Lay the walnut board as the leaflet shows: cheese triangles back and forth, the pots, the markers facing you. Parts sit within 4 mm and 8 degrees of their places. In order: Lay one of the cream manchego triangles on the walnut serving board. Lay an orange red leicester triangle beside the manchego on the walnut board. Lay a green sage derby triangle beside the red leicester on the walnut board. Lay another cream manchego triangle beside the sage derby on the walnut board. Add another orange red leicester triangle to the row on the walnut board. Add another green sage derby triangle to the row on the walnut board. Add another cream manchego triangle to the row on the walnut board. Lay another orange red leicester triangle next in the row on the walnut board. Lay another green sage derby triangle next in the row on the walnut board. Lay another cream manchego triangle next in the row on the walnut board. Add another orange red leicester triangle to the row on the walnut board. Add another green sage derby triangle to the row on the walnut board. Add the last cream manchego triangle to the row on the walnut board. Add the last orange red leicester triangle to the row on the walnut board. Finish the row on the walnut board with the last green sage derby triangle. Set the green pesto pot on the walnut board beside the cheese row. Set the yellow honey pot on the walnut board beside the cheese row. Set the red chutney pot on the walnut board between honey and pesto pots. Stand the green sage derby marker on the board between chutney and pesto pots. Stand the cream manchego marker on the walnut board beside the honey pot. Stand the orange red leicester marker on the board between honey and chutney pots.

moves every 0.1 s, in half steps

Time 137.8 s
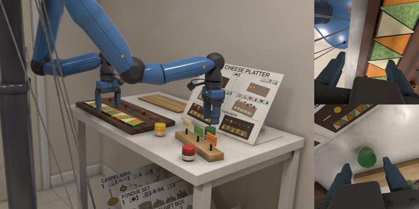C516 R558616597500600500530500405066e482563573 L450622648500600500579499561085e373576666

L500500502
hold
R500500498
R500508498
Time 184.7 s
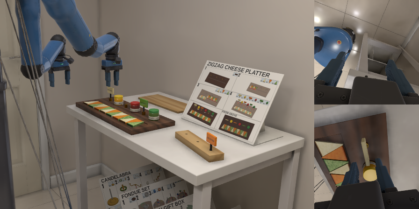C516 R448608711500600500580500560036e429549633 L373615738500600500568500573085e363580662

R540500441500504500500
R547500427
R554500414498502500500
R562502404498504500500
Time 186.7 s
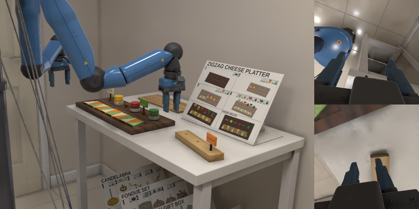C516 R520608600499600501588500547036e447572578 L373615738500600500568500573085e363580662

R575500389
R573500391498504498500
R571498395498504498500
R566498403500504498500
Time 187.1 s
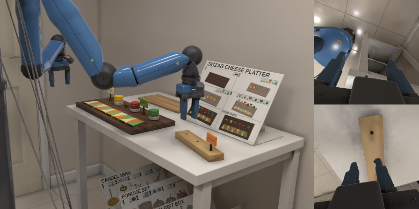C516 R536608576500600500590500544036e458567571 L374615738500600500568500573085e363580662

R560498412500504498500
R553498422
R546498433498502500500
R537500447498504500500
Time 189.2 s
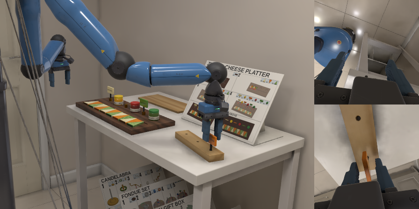C516 R552619552500600500592500540036e473557561 L374615738500600500568500573085e363580662

R500508500
R500506500500500500470
hold
hold
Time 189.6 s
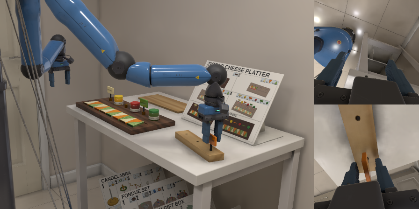C516 R552620552500600500592500540035e473557561 L374615738500600500568500573085e363580662

hold
hold
hold
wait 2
R500498500500500500497
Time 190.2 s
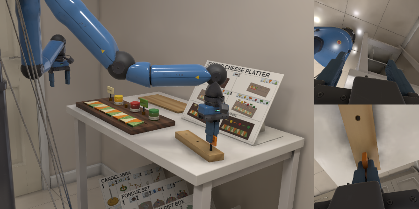C516 R552620552500600500592500540007e473557561 L374615738500600500568500573085e363580662

R500492500
R500484500
R498468502
R494454504
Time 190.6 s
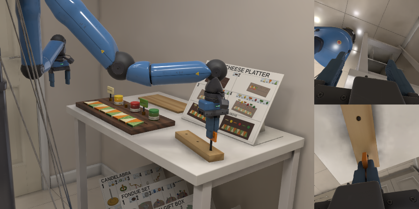C516 R552615552500600500592500540007e473557561 L374615738500600500568500573085e363580662

R491454511
R483466519500498500500
R470482532
R459496545500498502500
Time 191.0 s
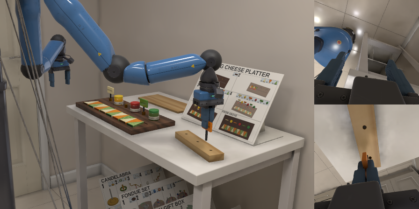C516 R547609557500600500591500541007e469560563 L374615738500600500568500573085e363580662

R446500560500496502500
R433500571500496500500
R419502582500496500500
R412502590500494500500
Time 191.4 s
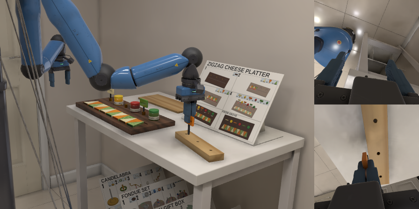C516 R531609574500600500590500544007e456569569 L374615738500600500568500573085e363580662

R406502597502494502500
R404504597502494502500
R406510599
R407514601500496502500
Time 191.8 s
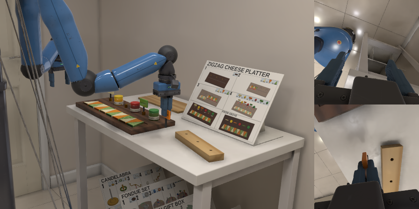C516 R511611595500600500588500548007e439576574 L374615738500600500568500573085e363580662

R409514600500494502500
R413510602502494500500
R417506606502494500500
R421504608500494502500
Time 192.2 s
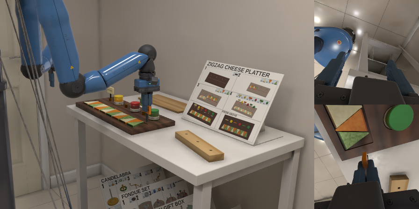C516 R492612618501600500586500552007e428578576 L373615738500600500568500573085e363580662

R425502611500494502500
R430498615502494502500
R436492621502494502500
R442486624
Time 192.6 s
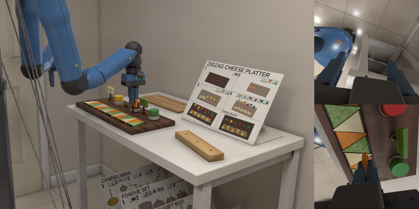C516 R477611643500600499583500555007e427577584 L374615738500600500568500573085e363580662

R450488626502496502500
R458492627502494500500
R470494622502494500500
R478496614
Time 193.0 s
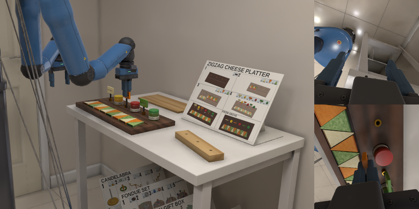C516 R468610670500600499581500558007e431572600 L374615738500600500568500573085e363580662

R487498597502496502500
R493498579
R498498556502498500500
R499498538
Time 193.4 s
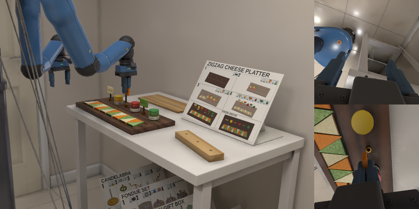C516 R467610685500600500580500560007e434565613 L374615738500600500568500573085e363580662

R499498522
R501498510
hold
hold
R500500500
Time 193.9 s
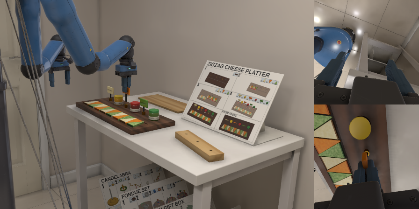C516 R467610687500600500580500560007e434563615 L374615738500600500568500573085e363580662

R500504500
R500508498500498500500
R500510498
R500510500
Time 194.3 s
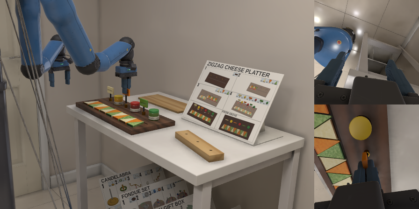C516 R467612687500600500579500561007e434564615 L374615738500600500568500573085e363580662

R500510500
R500510500
R500512500
R500510500
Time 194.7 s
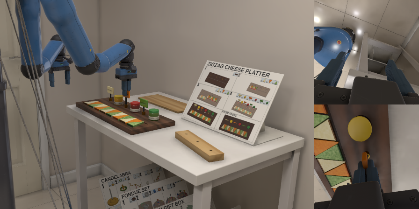C516 R467614687500600500579500561007e434564614 L374615738500600500568500573085e363580662

R500510500
R500510500
R500510498
R500510498
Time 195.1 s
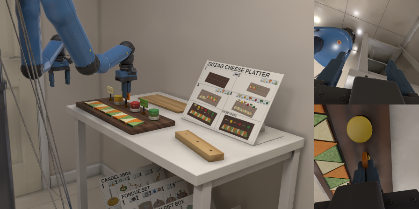C516 R467617687500600500579500561007e434564614 L374615738500600500568500573085e363580662

hold
hold
R500500500500500500529
hold
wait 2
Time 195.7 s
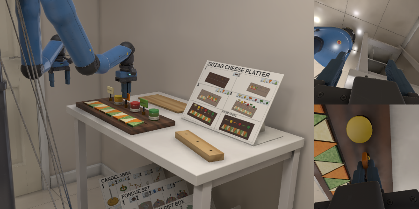C516 R467617687500600500579500561017e434564614 L374615738500600500568500573085e363580662

hold
hold
R500498500
R500492500
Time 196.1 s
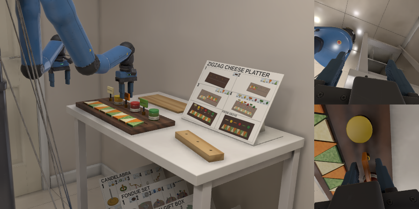C516 R467617687500600500579500561036e434564614 L374615738500600500568500573085e363580662

R500484500
R500468498
R495454492500500500524
R480462467
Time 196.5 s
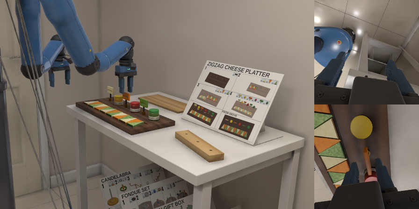C516 R466609686500600501579500561036e434564614 L374615738500600500568500573085e363580662

R460482441
R442508412498500500500
R428530391
R422536381
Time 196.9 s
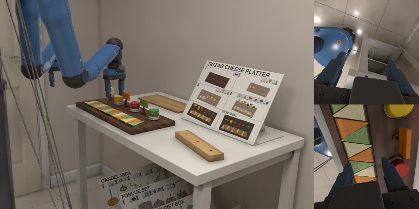C516 R453612665500600500579500561060e425574597 L374615738500600500568500573085e363580662

R424528383
R426516389
R433508398
R453504427
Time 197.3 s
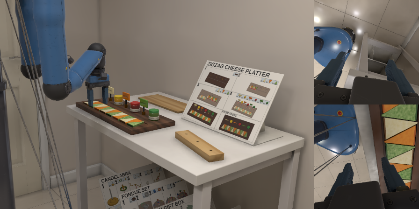C516 R438615642500600500579500561060e414579572 L373615738500600500568500573085e363580662

R473502460
R489502483
hold
hold
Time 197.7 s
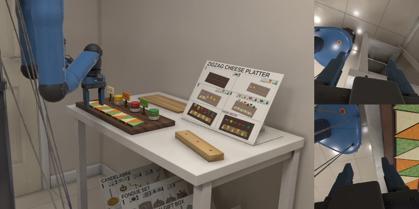C516 R436615639500600500579500561060e413580566 L374615738500600500568500573085e363580662

hold
R498500500
hold
hold
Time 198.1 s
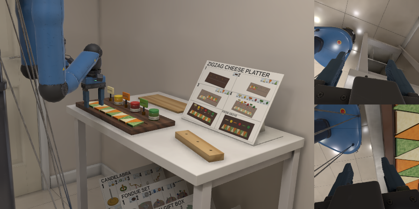C516 R435615639500600500579500561060e413580566 L374615738500600500568500573085e363580662

hold
hold
hold
hold
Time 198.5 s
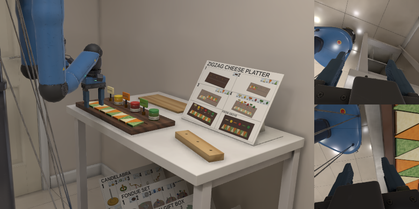C516 R436615639500600500579500561060e413580566 L374615738500600500568500573085e363580662

hold
hold
hold
hold
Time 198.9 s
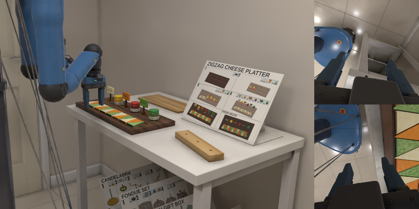C516 R436615639500600500579500561060e413580566 L374615738500600500568500573085e363580662

done
